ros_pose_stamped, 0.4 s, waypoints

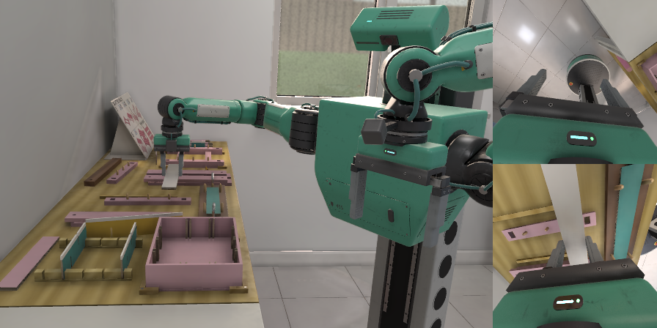R 289 -637 113, 1 -1 -100, -83 55 -1, 42. L 433 251 274, 0 0 -100, 0 -100 0, 110. Base. Camera 964 573 506, -61 -75 -25, -78 62 4
right_pose: {position: {x: 0.2893, y: -0.6365, z: 0.1132}, orientation: {x: -0.474, y: 0.881, z: -0.004, w: 0.001}}
right_gripper: {position: 0.0419}
left_pose: {position: {x: 0.4331, y: 0.2512, z: 0.2745}, orientation: {x: -1.000, y: -0.001, z: 0.001, w: 0.000}}
left_gripper: {position: 0.1100}
base: {forward: 0.0000, left: 0.0000, turn_left: 0.000}

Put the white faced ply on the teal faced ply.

right_pose: {position: {x: 0.1991, y: -0.5559, z: 0.0986}, orientation: {x: -0.474, y: 0.881, z: 0.002, w: 0.001}}
right_gripper: {position: 0.0399}
left_pose: {position: {x: 0.4331, y: 0.2513, z: 0.2748}, orientation: {x: -1.000, y: -0.001, z: 0.000, w: 0.000}}
base: {forward: -0.0001, left: -0.0001, turn_left: 0.000}
